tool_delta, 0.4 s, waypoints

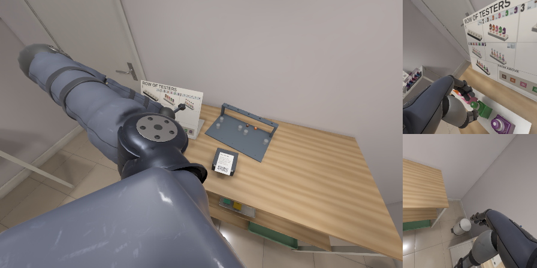R 469 199 -326, 0 100 0, 89 0 46, 96, tips 15 -12 123, 21 106 124, 4 106 125, -13 107 122, -28 104 102. L -212 556 475, -4 100 4, 74 6 -67, 26, tips 15 -27 125, 24 -69 125, 7 -67 126, -10 -43 59, -22 -41 54. Base. Head 63 51. Camera 724, 0 77 63, 100 0 0

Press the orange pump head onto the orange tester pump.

R500501500 L580559505498516502501t500501500i499502500m500499500r500502505l501502504 B500500500 E499500
